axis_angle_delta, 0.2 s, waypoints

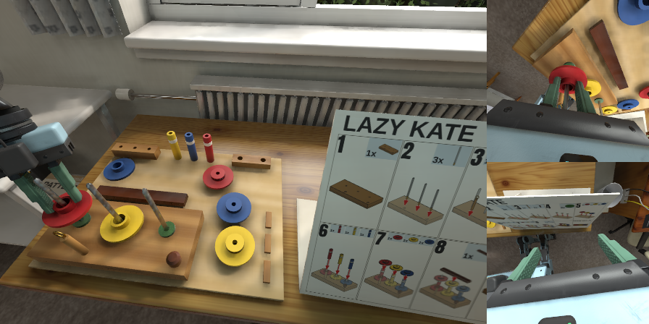R 320 -418 342, 0 0 -100, 0 -100 0, 110. L 457 301 104, -29 -17 -94, 51 -86 0, 29. Base. Head -3 46. Camera 241 -4 408, 69 -3 -72, -5 -100 0

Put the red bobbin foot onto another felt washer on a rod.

right position: 0.0 0.0 0.0
left position: 0.0 0.0 -2.9; rotation: -0.15 -0.99 0.08 0.2; gripper: 2.2
base: 0.0 0.0 0.0
